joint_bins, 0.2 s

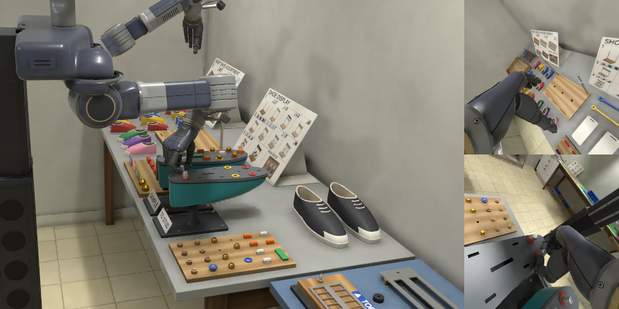R joints -8 90 -107 69 122 -105 -140, 344 12 154, -4 -4 -100, -82 -58 6, 5, tips 17 32 106, 19 60 107, 7 44 71, -9 40 64, -21 39 57. L joints 56 100 -57 54 43 -104 53, 540 560 428, -1 0 -100, -34 -94 1, 96, tips 15 12 123, 21 -106 124, 4 -106 125, -13 -107 122, -28 -104 102. Torso joints 643. Base. Camera -42 -1451 753, 33 88 -33, 94 -33 6

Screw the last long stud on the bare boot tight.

155 124 133 136 147 159 184 0 127 129 127 128 126 127 128 128 126 128 128 126 129 128 127 129 127 128 129 128 128 129 255 128 128 128 128 128 128 128 128 128 128 128 128 128 128 128 130 128 128 128
